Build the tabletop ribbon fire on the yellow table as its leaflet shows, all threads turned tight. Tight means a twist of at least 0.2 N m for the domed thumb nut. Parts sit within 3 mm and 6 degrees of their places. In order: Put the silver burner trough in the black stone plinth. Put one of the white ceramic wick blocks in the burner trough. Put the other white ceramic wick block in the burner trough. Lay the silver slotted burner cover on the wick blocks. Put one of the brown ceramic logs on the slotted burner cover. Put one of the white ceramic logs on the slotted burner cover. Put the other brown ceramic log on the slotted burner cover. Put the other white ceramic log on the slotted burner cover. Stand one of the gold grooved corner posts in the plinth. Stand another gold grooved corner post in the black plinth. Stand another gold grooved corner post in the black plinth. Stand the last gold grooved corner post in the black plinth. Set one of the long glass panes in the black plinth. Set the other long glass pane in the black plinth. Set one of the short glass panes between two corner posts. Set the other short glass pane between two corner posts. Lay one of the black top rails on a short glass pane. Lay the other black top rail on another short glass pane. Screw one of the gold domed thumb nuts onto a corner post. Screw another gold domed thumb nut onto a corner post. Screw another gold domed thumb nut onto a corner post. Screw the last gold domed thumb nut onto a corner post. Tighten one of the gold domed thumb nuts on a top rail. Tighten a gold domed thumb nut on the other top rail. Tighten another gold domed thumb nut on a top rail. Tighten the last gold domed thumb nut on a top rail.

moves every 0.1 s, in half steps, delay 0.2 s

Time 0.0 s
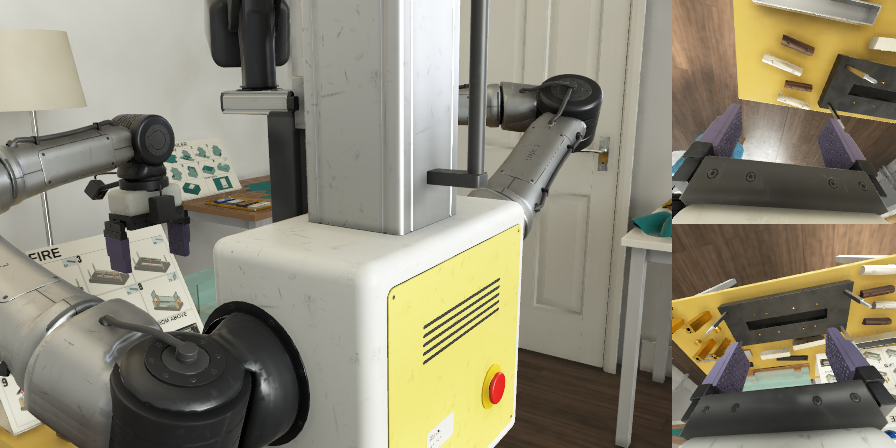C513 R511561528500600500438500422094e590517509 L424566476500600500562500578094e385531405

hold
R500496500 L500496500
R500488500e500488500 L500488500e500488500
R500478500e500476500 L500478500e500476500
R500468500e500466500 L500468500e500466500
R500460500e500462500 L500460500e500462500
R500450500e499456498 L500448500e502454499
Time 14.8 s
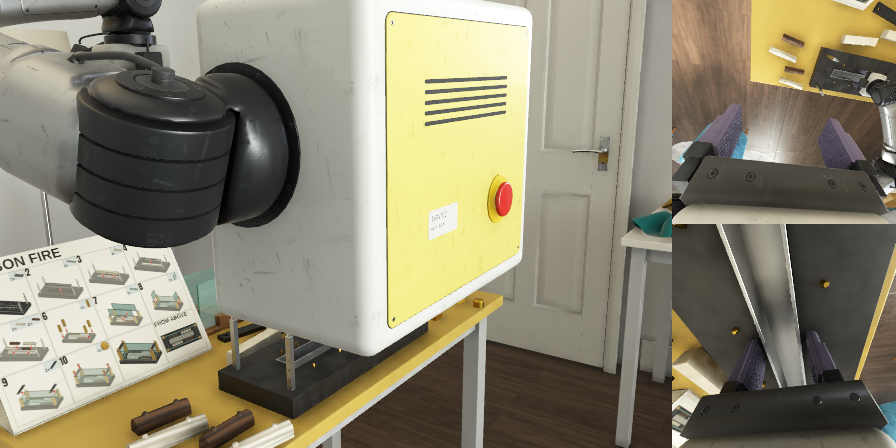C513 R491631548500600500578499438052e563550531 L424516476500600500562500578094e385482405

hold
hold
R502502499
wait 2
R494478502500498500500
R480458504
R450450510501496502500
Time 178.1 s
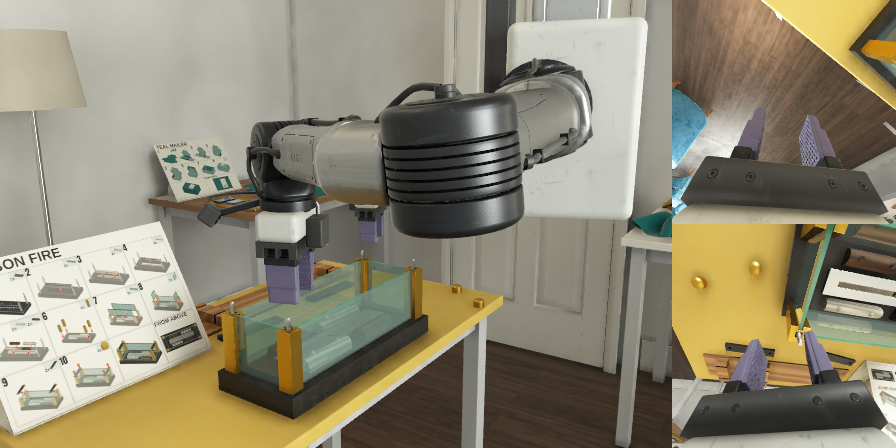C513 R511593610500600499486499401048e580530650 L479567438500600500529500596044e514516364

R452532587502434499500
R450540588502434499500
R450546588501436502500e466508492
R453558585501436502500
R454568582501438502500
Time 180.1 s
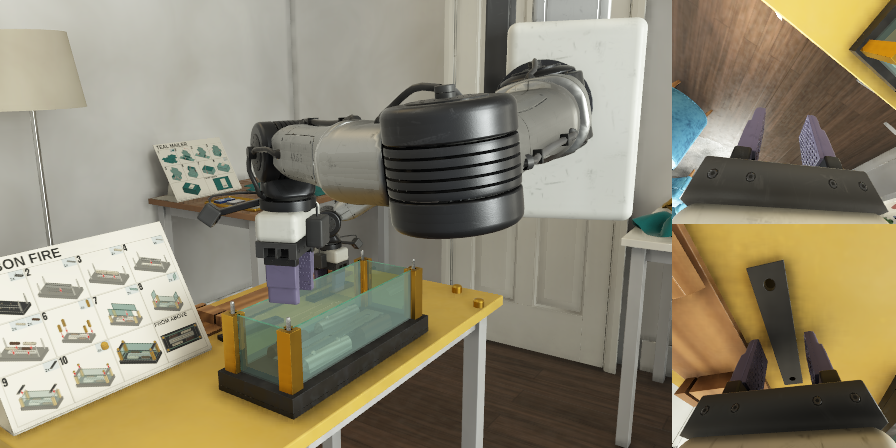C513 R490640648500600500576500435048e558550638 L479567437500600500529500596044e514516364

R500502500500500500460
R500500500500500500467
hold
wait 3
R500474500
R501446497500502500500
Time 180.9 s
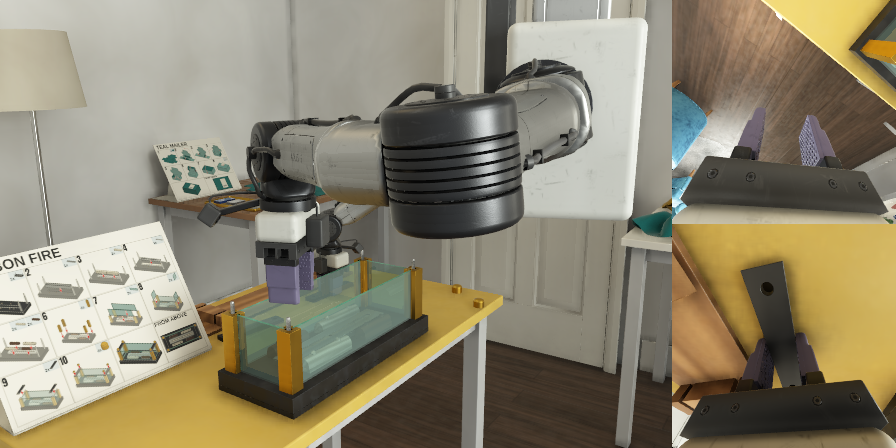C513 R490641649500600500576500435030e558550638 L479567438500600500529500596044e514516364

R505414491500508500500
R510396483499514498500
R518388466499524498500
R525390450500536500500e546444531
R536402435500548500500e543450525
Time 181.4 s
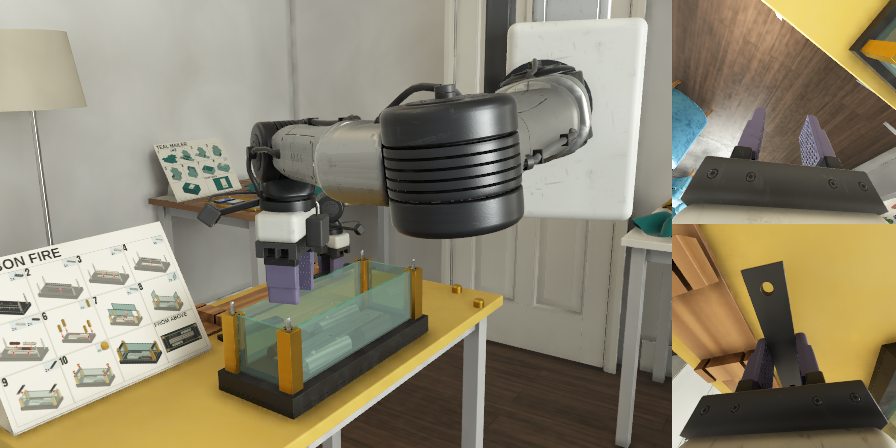C513 R492619644500600501569500427030e567539645 L479567438500600501529500596044e514516364

R543416423497556499500
R548434413497562499500
R550450407498566501500
R552462407500568500500
R552472407499570498500
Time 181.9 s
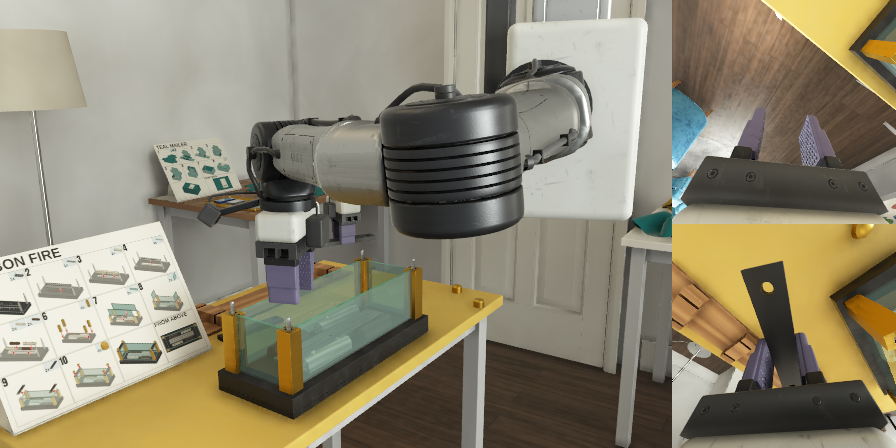C513 R504598623500600501523501403030e578530650 L479567438500600500529500596044e514516364

R551480405497570499500
R551484405497568499500
R550488407497566499500
R547498415500562500500
R536512435500548500500e482518493
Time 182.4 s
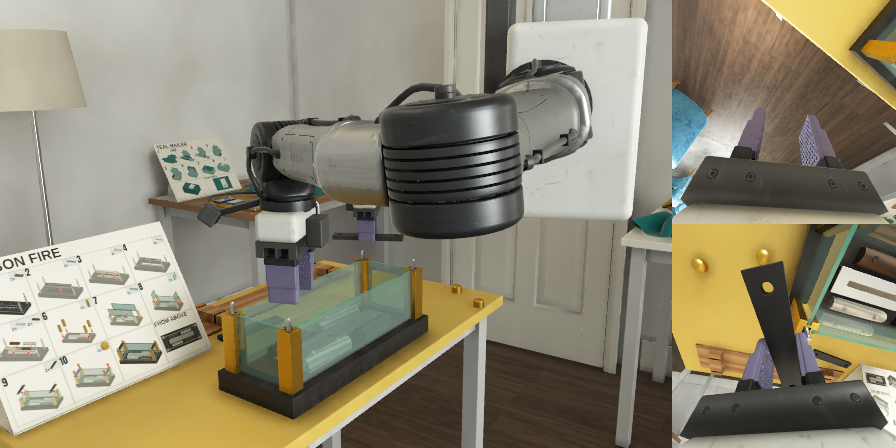C513 R516592601500600500466500406030e579532650 L479567438500600500529500596044e514516364

R524522455499532498500
R510516478497518499500
R503506492
R500500500500500500500
hold
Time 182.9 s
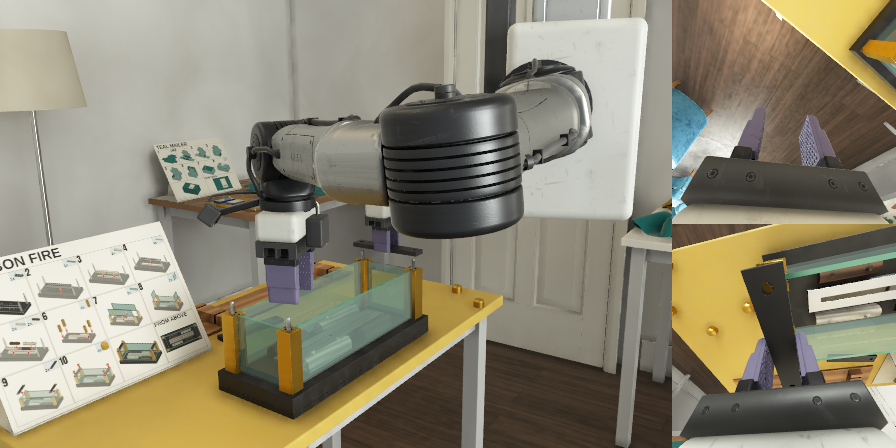C513 R523596588500600499437500422030e576536649 L479567438500600500529500596044e514516364

R500500500
R500504500
R500508500
R498510501501498502500
R498510501
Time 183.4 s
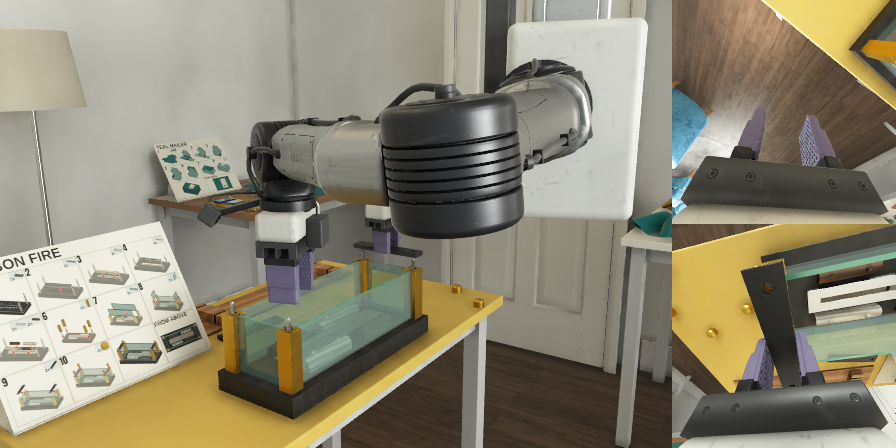C513 R523597588500600500438500422030e576536648 L479567438500600500529500596044e514516364

R501510502
R501510502
R500510500
R500510500
R500512500
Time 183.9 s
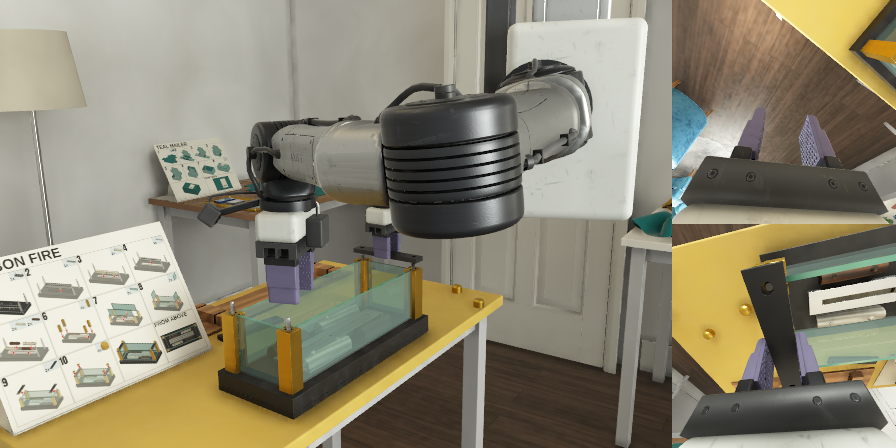C513 R523600588500600500438500421030e576537648 L479567438500600500529500596044e514516364

R500512500
R500510500
R500510500
R500508500
hold
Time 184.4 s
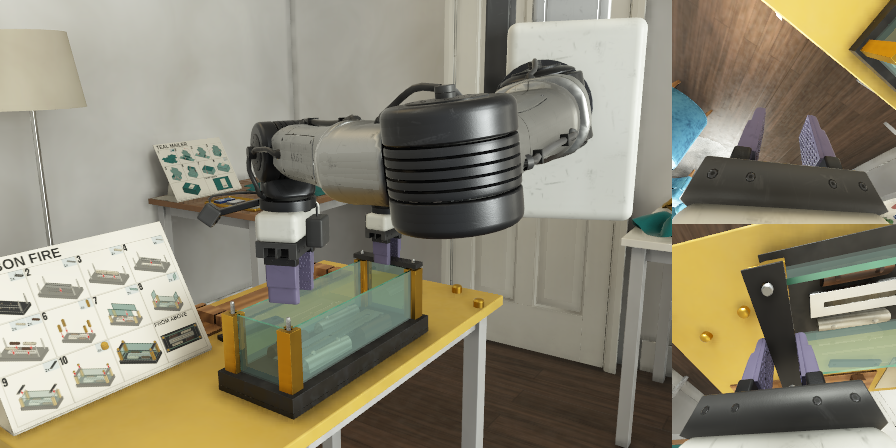C513 R523603588500600500438500421030e576539648 L479567438500600500529500596044e514516364

hold
R500500500500500500515
hold
hold
hold
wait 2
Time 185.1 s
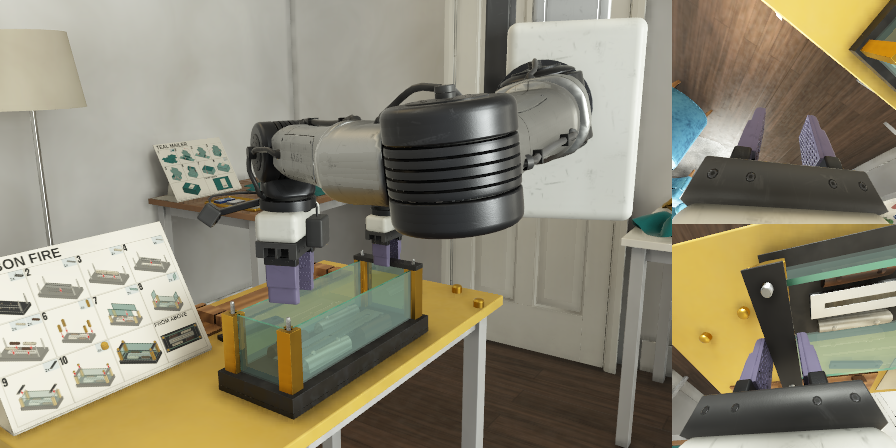C513 R523603588500600500438500421042e576539648 L479567438500600500529500596044e514516364

hold
hold
R496478500500498500500
R485456500500492500504
R453446502502478499500
R422452500500462500500
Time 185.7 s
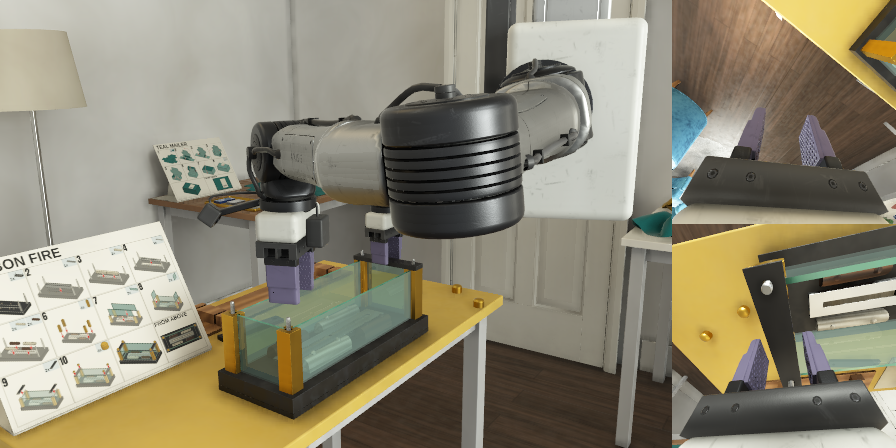C513 R521599588500600500440500420045e575537648 L479567438500600500529500596044e514516364

R399472497500450500500
R388494497500444500500e414498471
R384512497500440500500e414502465
R383522500500440500500e418506461
R386530498500442500500
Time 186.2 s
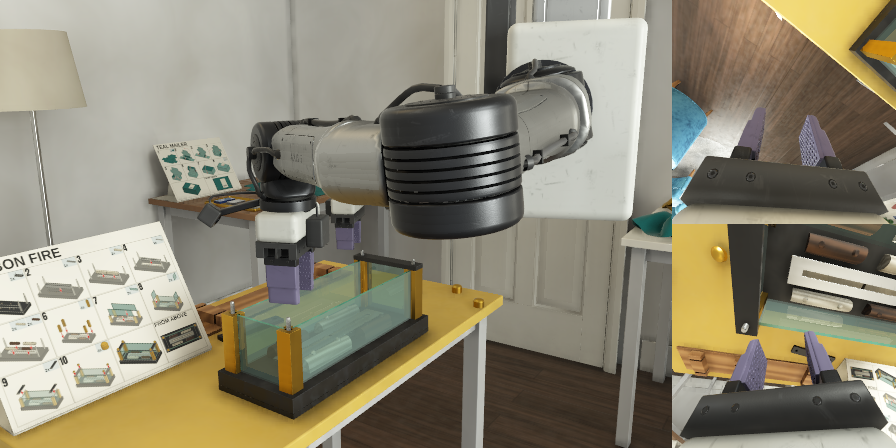C513 R495593588500600500482500402049e555536642 L479567438500600500529500596044e514516364

R387534500501442502500
R389540499501442502500
R392548500501444502500
R395556499501448502500
R404564499501450502500
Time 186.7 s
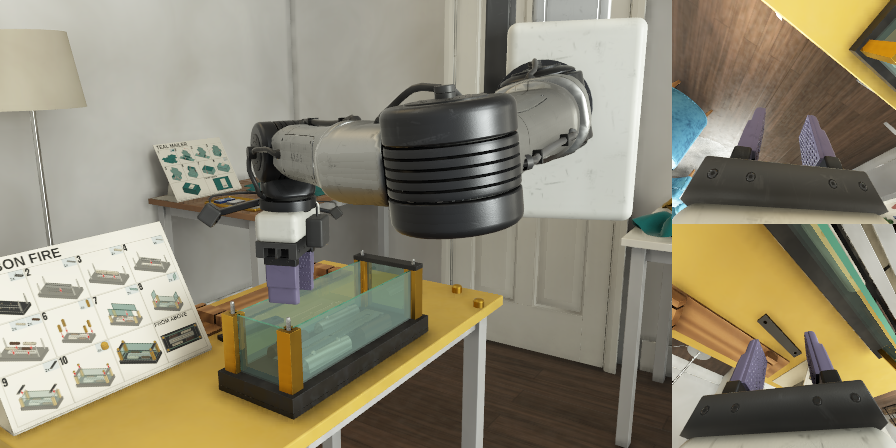C513 R462604588500600500540500408049e534540627 L479567438500600500529500596044e514516364

R418576500501456502500
R435582499501466502500
R461576499501480502500e467530432
R483560501501490502500e481522456
R495536504
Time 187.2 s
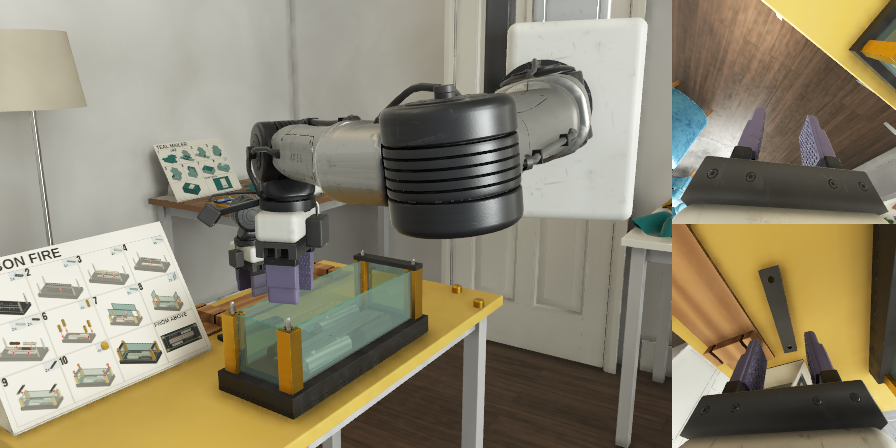C513 R445621588500600500565500424049e520548606 L479567437500600500529500596044e514516364

R501514502
hold
hold
R500524500
R499548498
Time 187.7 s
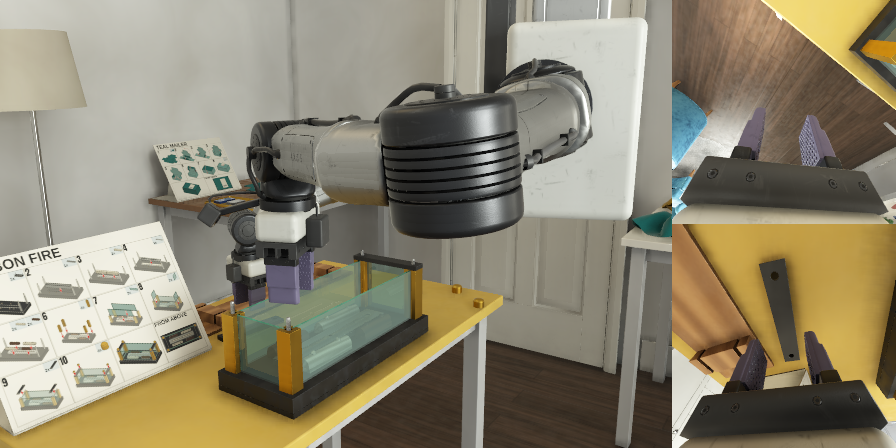C513 R444626588500600500567500426049e519550603 L479567438500600500529500596044e514516364

R502564495
R501562497500502500460
R500546500500502500460
R500524500500500500460
R500508500500500500460
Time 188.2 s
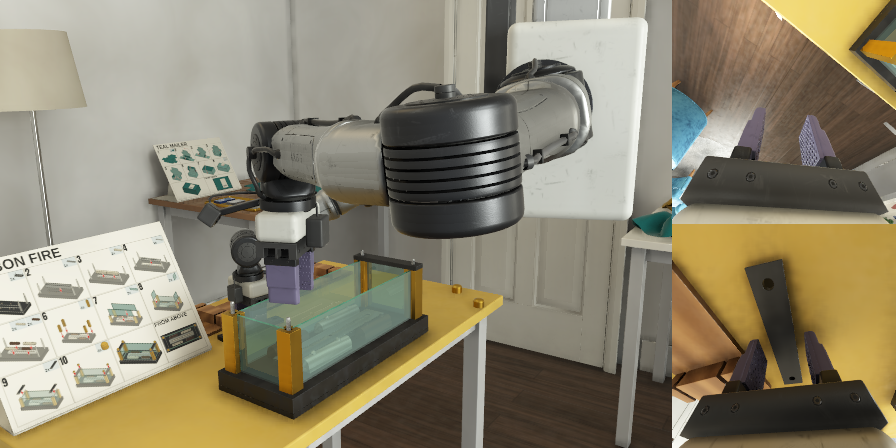C513 R444640587500600500566500425046e517557592 L479567438500600500529500596044e514516364

R498500501500500500463
hold
hold
hold
R501500502
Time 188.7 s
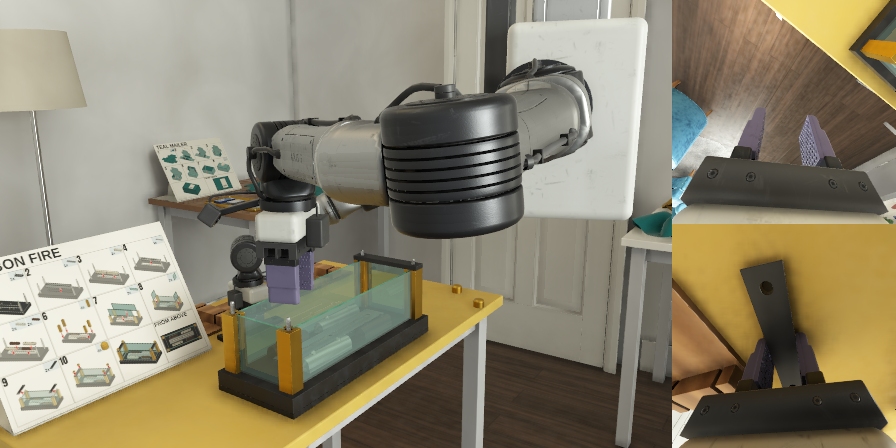C513 R444641587500600500566500425030e517558591 L479567438500600500529500596044e514516364

hold
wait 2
R499472498
R500442496500502500500
R502412488500508500500
R504394474500514500500e506446565
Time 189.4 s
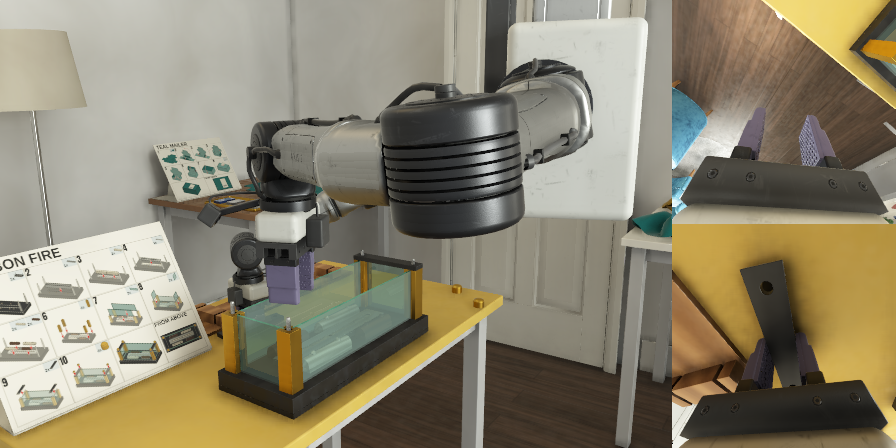C513 R444633587500600500565500424030e518555597 L479567438500600500529500596044e515516364

R508386453500522500500e502442551
R512390436500530500500e499452533
R517404417499540498500e492462512
R520420403499550498500e484472494
R521436389500556500500e479484476
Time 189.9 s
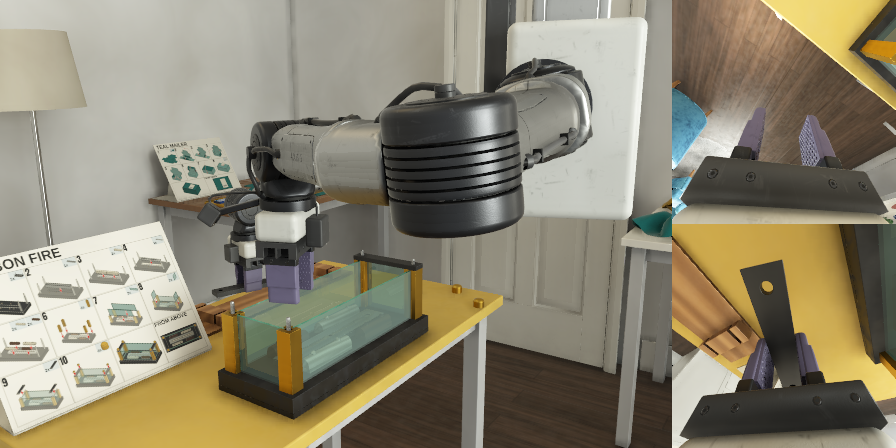C513 R447608573500600500546501411030e518543608 L479567438500600500529500596044e514516364

R521452380500558500500e476494463
R523464375499560498500e472500449
R524472377499562498500e473506442
R523478375500562500500e471506432
R523482375500562500500
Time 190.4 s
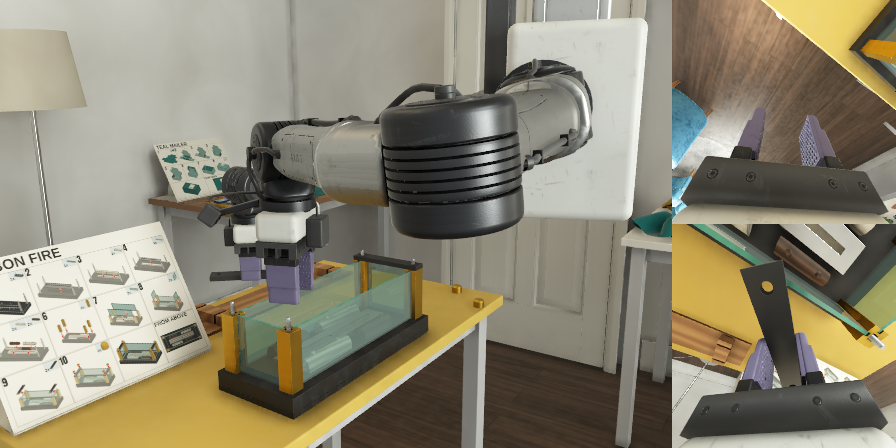C513 R453595542500600501493501400030e512541597 L479567438500600500529500596044e514516364

R524488377498562501500
R523496386498558501500
R517512412500546500500
R510522441500530500500
R506518474500516500500
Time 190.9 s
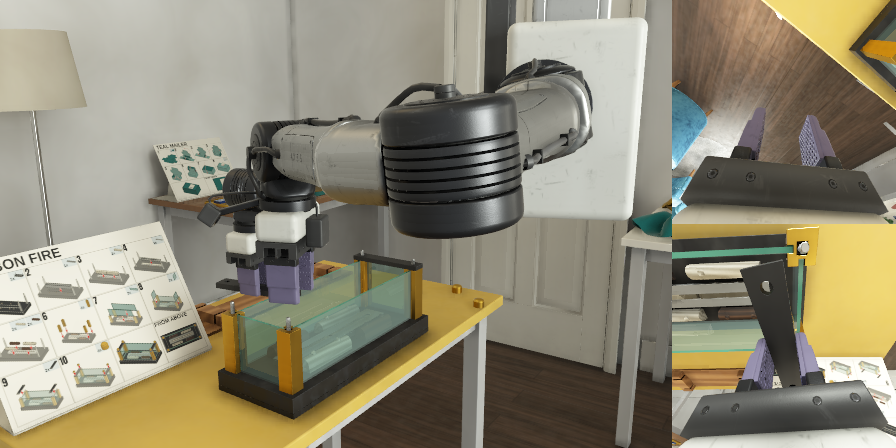C513 R458593511500600500443501418030e506545577 L479567437500600500529500596044e514516364

R503506492
hold
R498498501
hold
R496498502502500506500
R496496502504498509500
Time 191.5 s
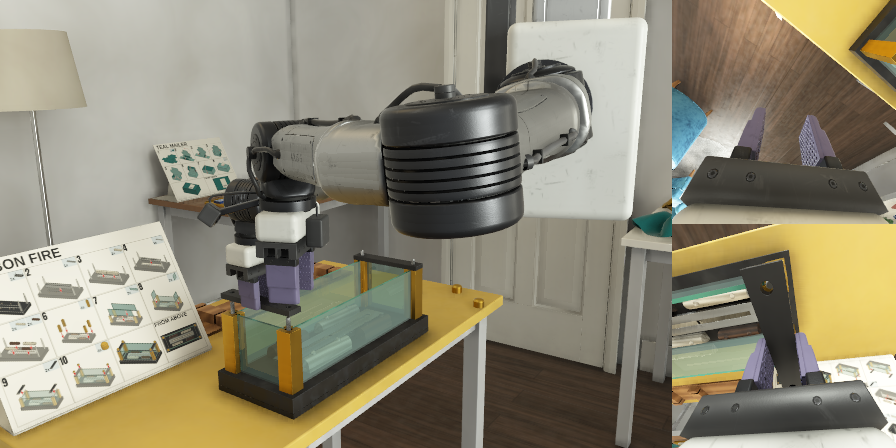C513 R459596508500600500438501422030e506547574 L479567438500600500529500596044e514516364

hold
R499500503503500501500
hold
R500500500500500500500
hold
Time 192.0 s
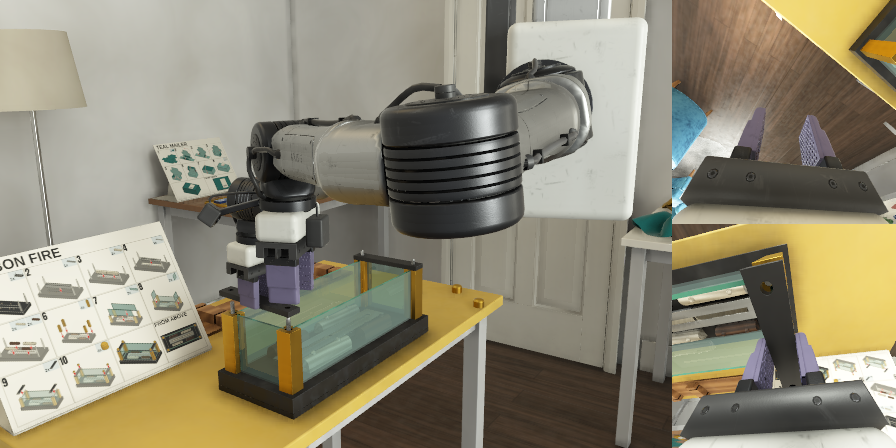C513 R459596508496600503438500421030e506546574 L479567438500600500529500596044e514516364

R500502500497500499500
R499506503497502497500
R499510503
R500510500
R500510500
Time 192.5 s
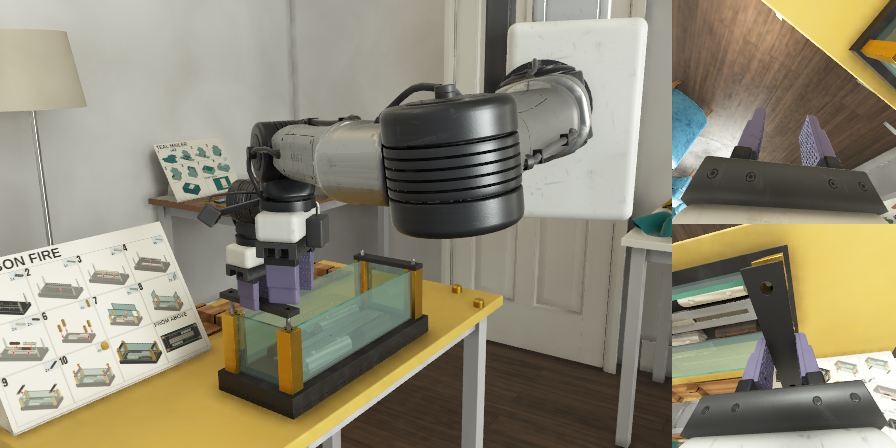C513 R459597508498600501437500422030e507547575 L479567438500600500529500596044e514516364

R500512500
R500498500500500500500
hold
R498494501
hold
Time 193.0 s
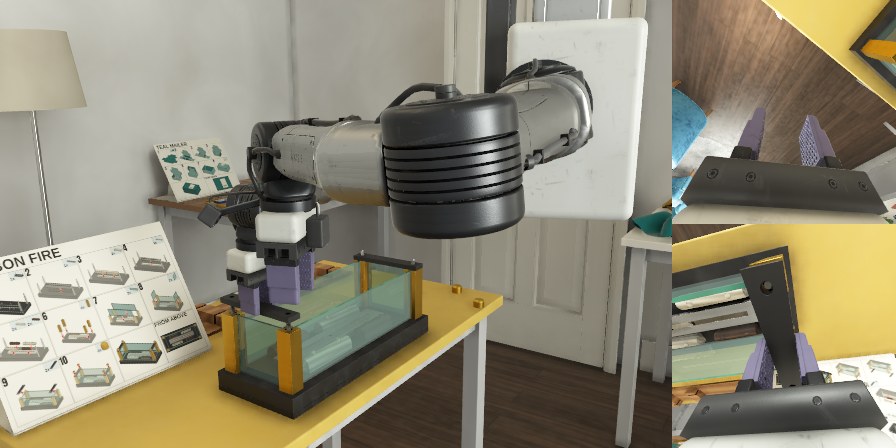C513 R459598508498600501438499422030e507548574 L479567438500600500529500596044e514516364

hold
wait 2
R501500502
R503500503
hold
R499500503
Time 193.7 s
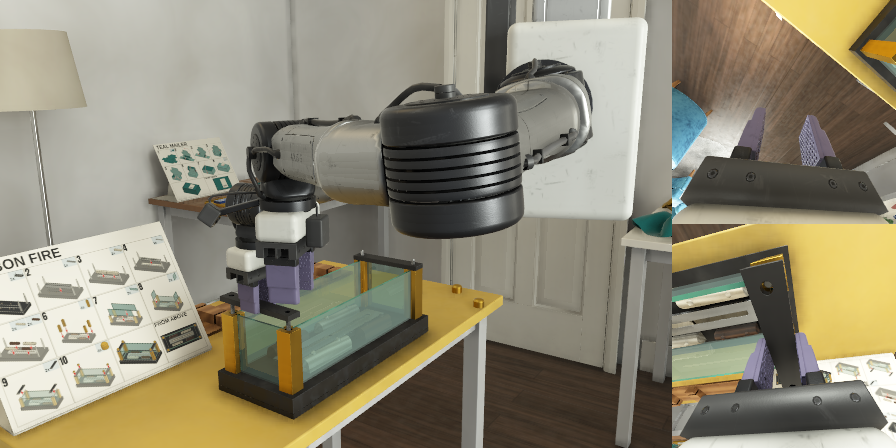C513 R459598508498600501438499422030e507548575 L479567438500600500529500596044e514516364

R496502502
R496502500
R495500498
R495500498
R497500497
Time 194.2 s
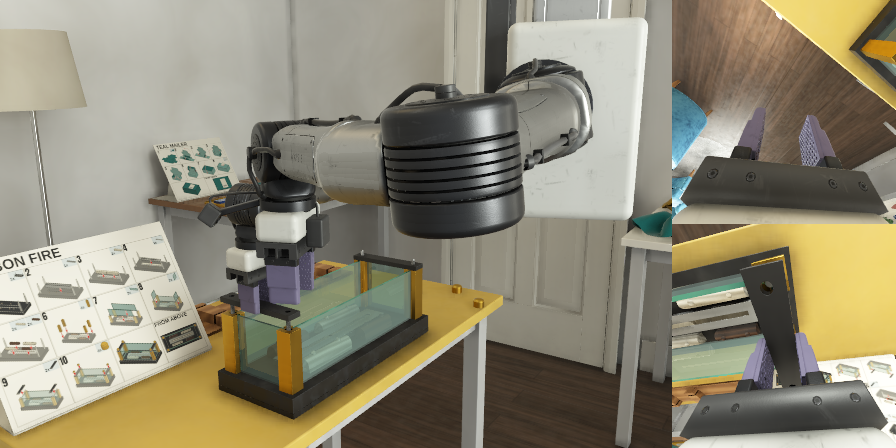C513 R459598508499600500438500422030e507548574 L479567438500600500529500596044e514516364

R501500497
R502500499
R504502500
R503500501
R499500503
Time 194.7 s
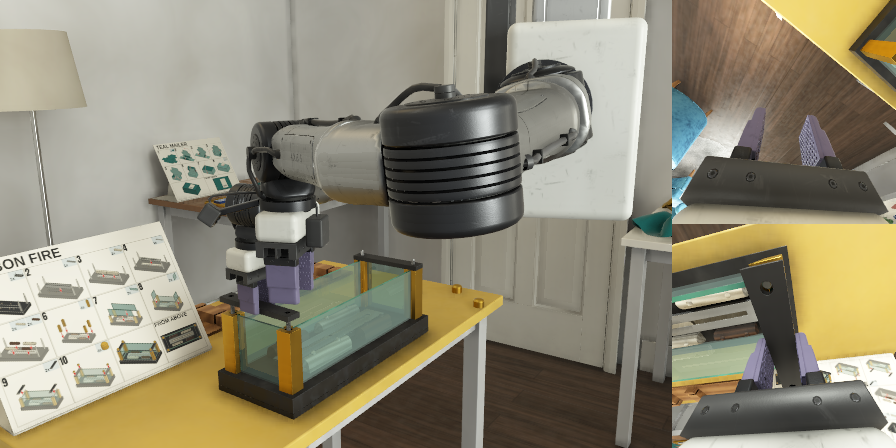C513 R459598508498600501438499422030e507548574 L479567438500600500529500596044e514516364

R496502502
R498508501
R498508501
hold
hold
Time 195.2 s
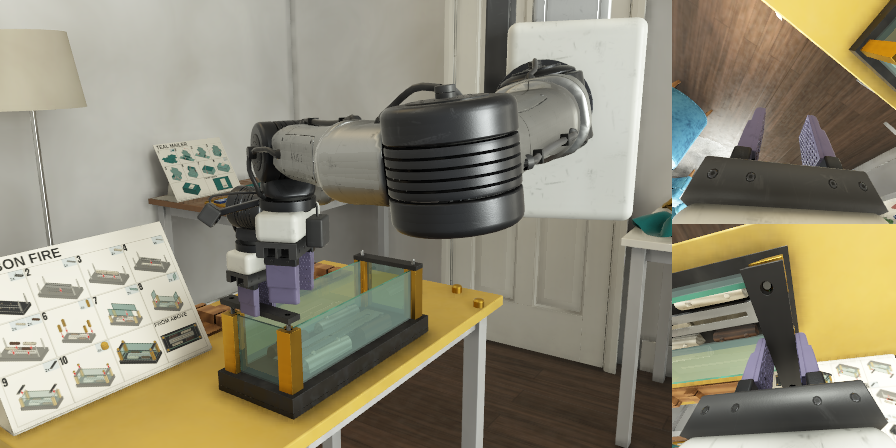C513 R459600508498600501438499422030e507549574 L479567438500600500529500596044e514516364

R498500501
R500504500
R500506500
R500508500
R500510500
R500512500
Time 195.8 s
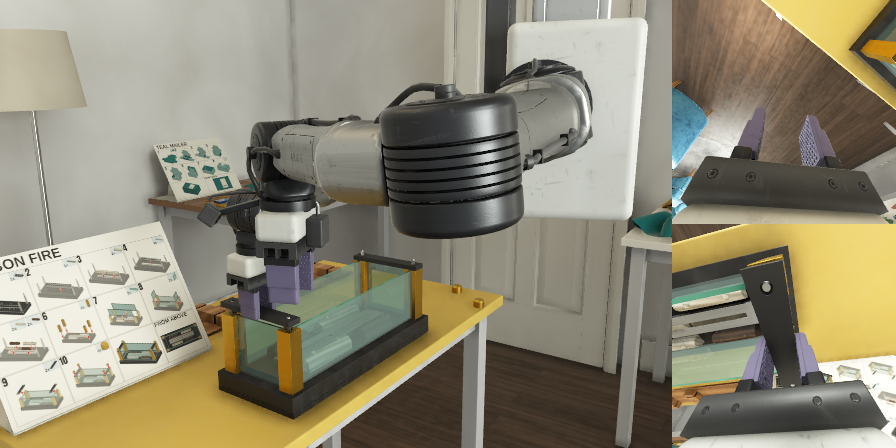C513 R459601508498600501438499422030e508550574 L479567438500600500529500596044e514516364

R499510498
R499508498
hold
hold
R500502500503500501515
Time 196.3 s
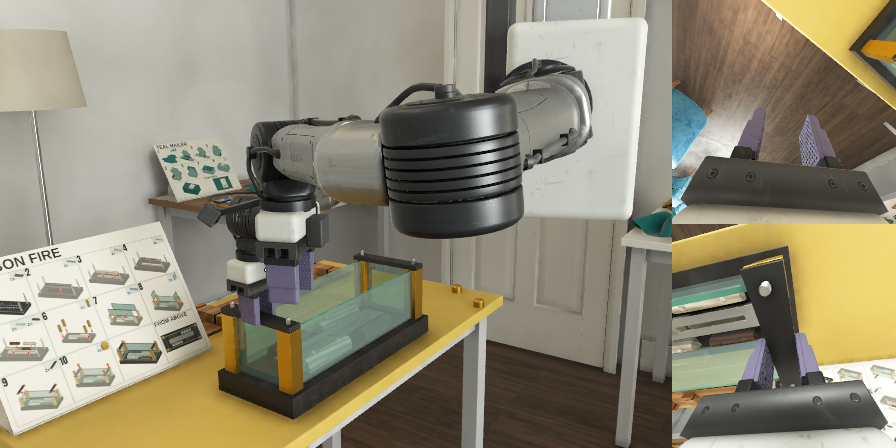C513 R459603508499600500438500422030e508551573 L479567438500600500529500596044e514516364

hold
hold
hold
hold
hold
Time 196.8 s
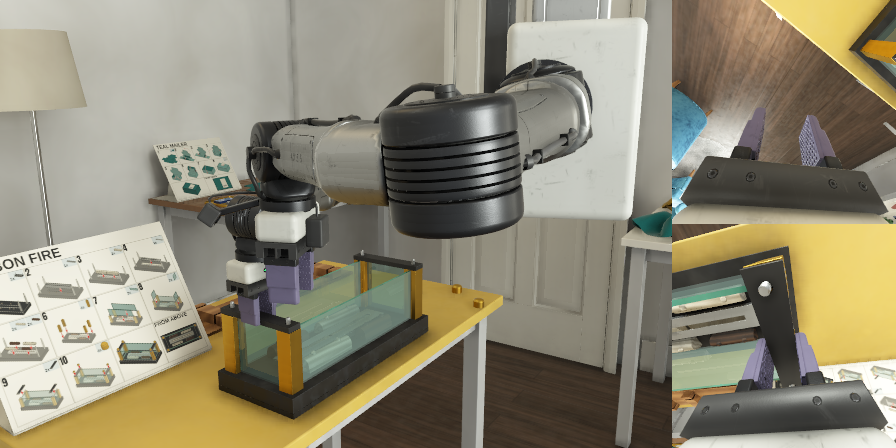C513 R459603508499600501438500422041e508551573 L479567438500600500529500596044e514516364

hold
hold
R505476507
R511452517
R532446545
R554456571e520488594
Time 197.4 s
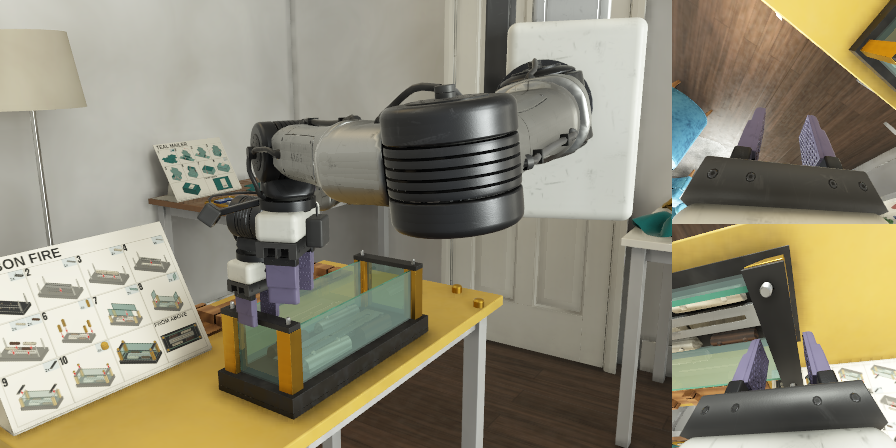C513 R460598509498600502438500422045e508549576 L479567437500600500529500596044e514516364

R569476590499500498500e533494610
R574492599e547502612
R577500600e557506610
R579500599e564502605
R579502599e571498600
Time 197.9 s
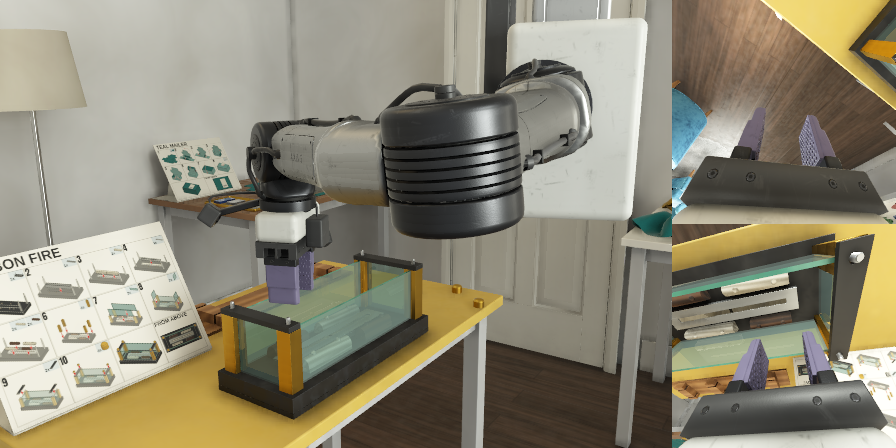C513 R477592532498600501438499422045e518548603 L479567438500600501529500596044e515516364

R577502600499500498500
R577502600
R579502599
R576500598
R576500598
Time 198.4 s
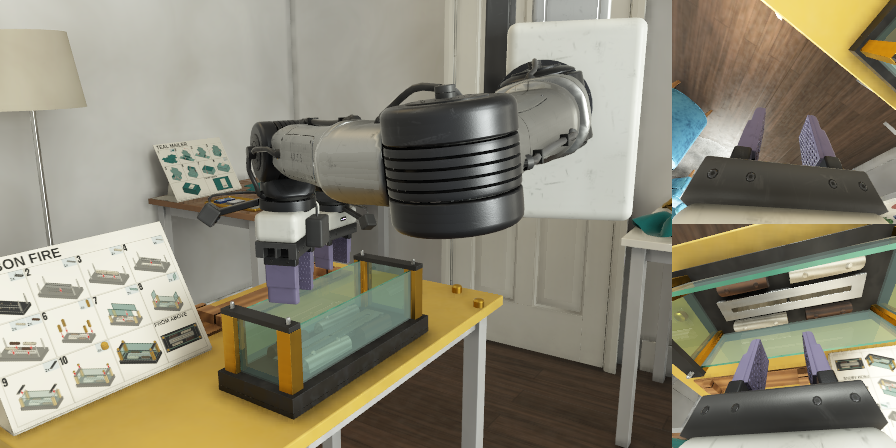C513 R496592556498600501438499422045e540546629 L479567438500600501529499596044e515516364

R576502598499500498500e613462572
R577502600
R577500600
R576502598501500497500
R573512595
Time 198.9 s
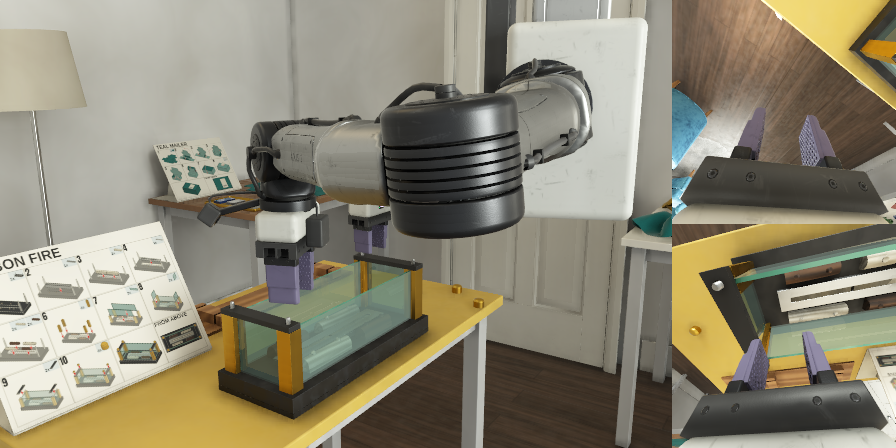C513 R517592583499600500438499422045e572537647 L479567438500600501529499596044e515516364

R569528590499500498500
R556560572
R539590551
R519608525
R508610508
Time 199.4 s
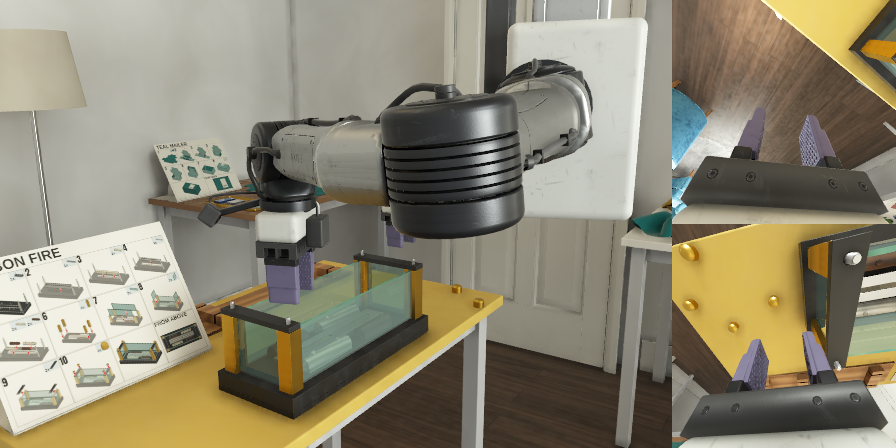C513 R536604607500600500438500421045e597529651 L479567438500600501529500596044e515516364

R500592500e473538492
R500566500
R498534501
R502512499
hold
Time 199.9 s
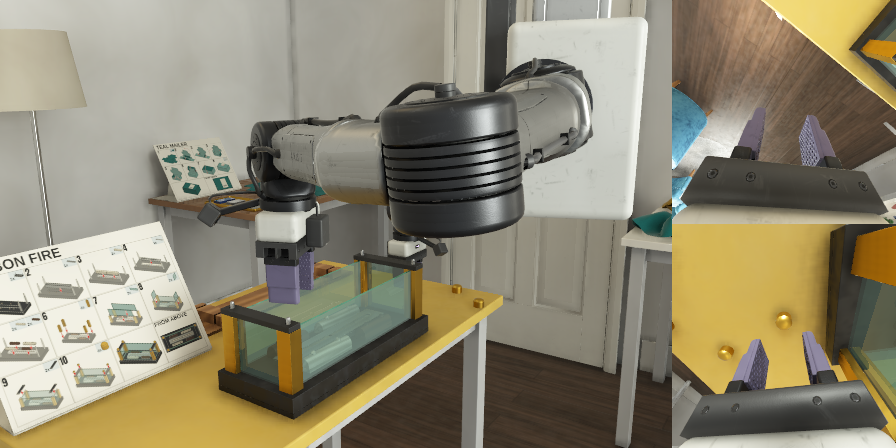C513 R537625608500600500438500421045e593537650 L479567438500600500529500596044e514516364

hold
R498522501
R498546501500502500500
R501560497
R502560499500500500460
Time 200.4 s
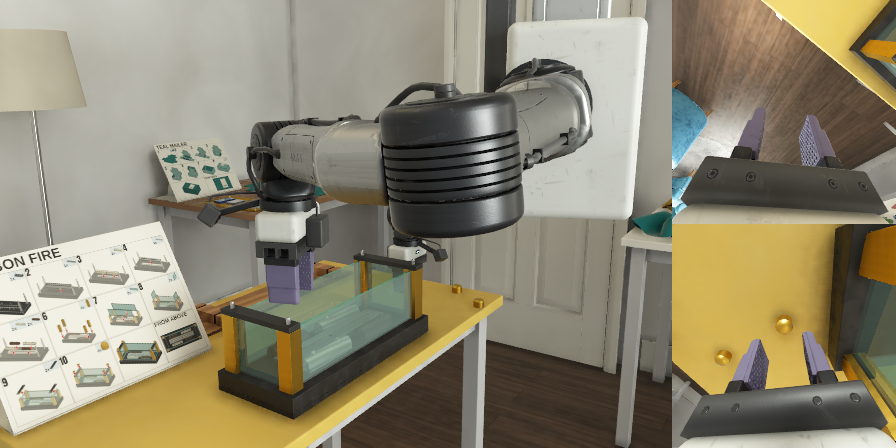C513 R537629608500600500438500422045e591540649 L479567438500600500529500596044e514516364

R500544500500500500460
R500524500500500500460
hold
R501502502500500500460
hold
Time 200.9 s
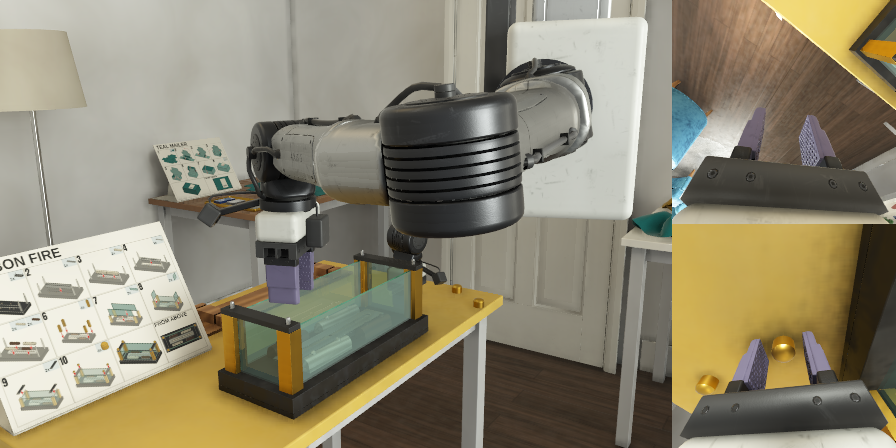C513 R537641608500600500438500422032e589545647 L479567438500600500529500596044e514516364

hold
hold
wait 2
R500472500
R500440500
R498408501
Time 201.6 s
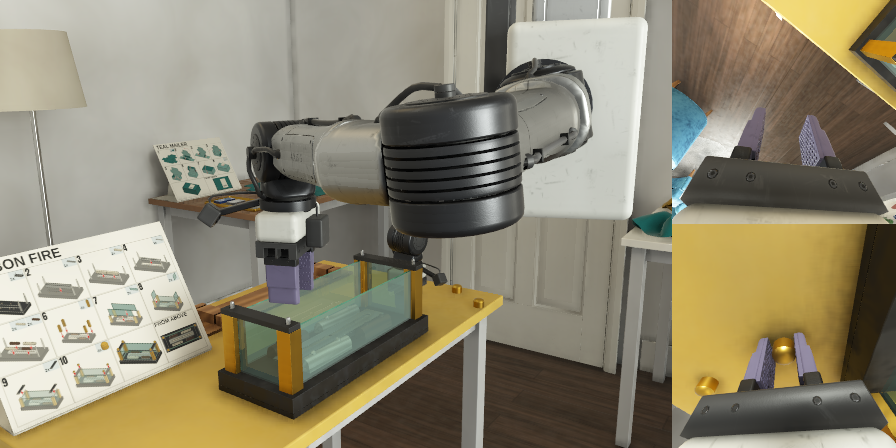C513 R537638608500600500438500422027e590544647 L479567437500600500529500596044e514516364

R498388501
R497376497
R492374491
R472386470e485468506
R448406448
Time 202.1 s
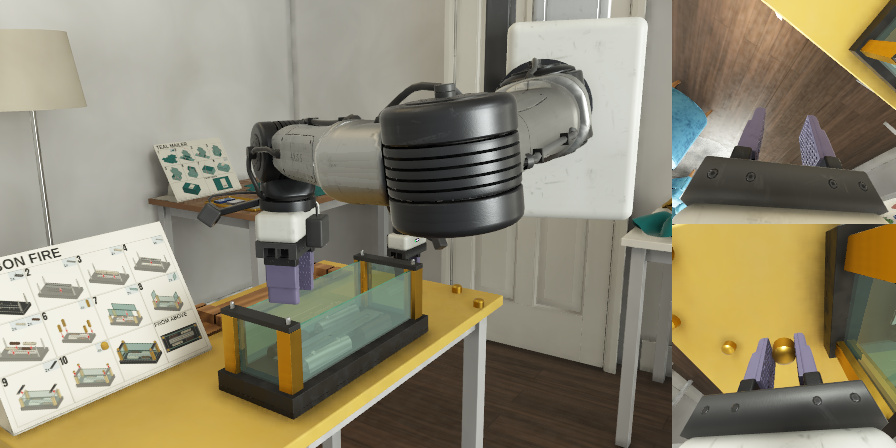C513 R536609607500600500437500422027e597530651 L479567438500600501529500596044e514516364

R424442428
R411472414
R408490406
R408494406
R407496409e373534445
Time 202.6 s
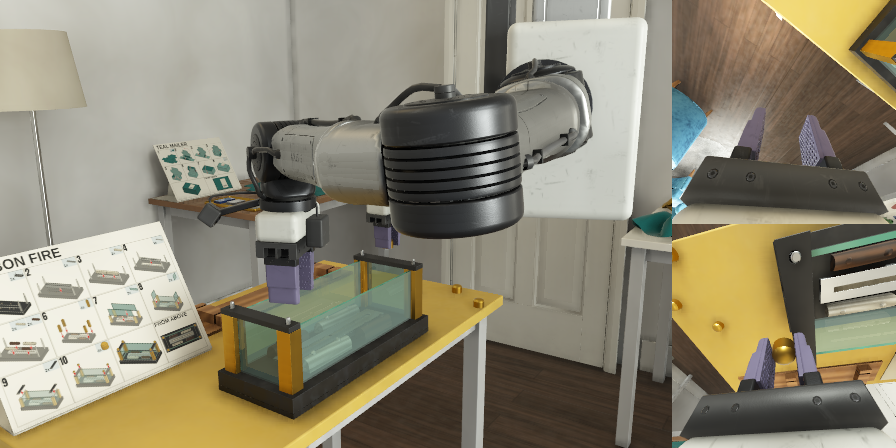C513 R516594588500600500437500422027e572537647 L479567438500600500529500596044e514516364

R407496409
R407496409
R409496408
R409494408
R407494409
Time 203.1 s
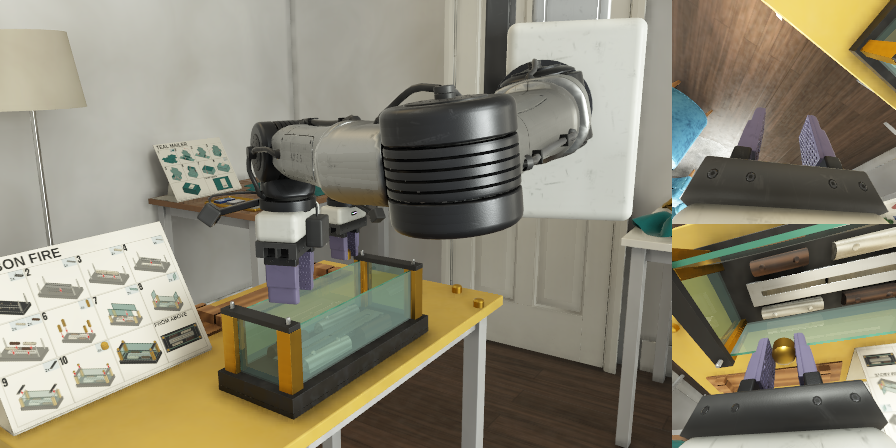C513 R494594566501600500437500422027e539546629 L479567438500600500529500596044e514516364

R408494411e415500408
R408496411e420492403
R408496411e426488397
R407496409
R410498410
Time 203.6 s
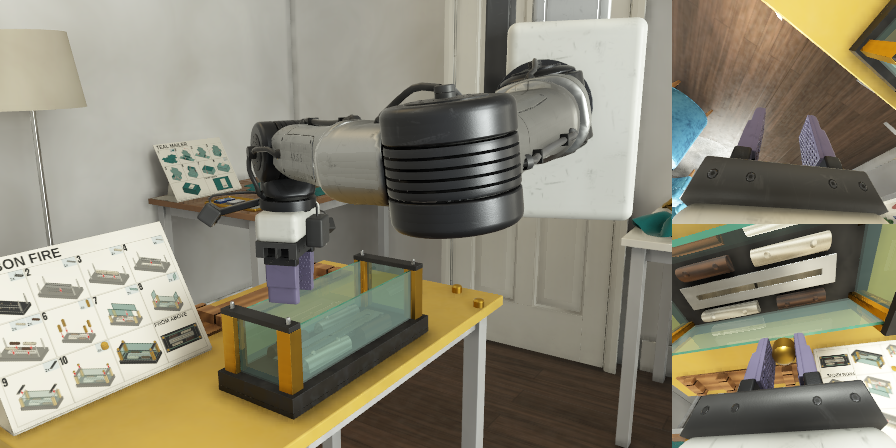C513 R469592541501600500437501422027e516545603 L479567438500600500529500596044e514516364

R416502418
R432512437
R453520457
R476516480
hold
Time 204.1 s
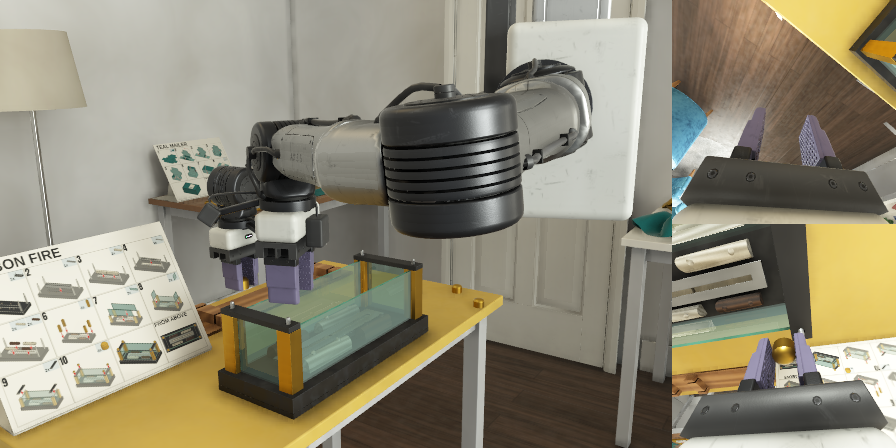C513 R447594519501600500437500422027e505543575 L478567437500600500529500596044e514516364

R497502503
hold
R500500500
hold
R501504502
